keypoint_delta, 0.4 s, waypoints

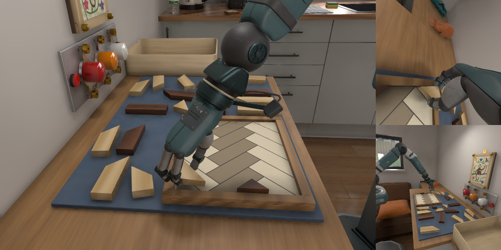R -15 324 421, -13 96 25, -74 7 -67, 30, tips 15 23 124, 24 66 125, 6 69 125. Base. Camera 382, -1 48 88, 100 2 0

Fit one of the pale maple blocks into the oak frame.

R500509500488501490510499510t500505499i500497499m500498500 B500500500
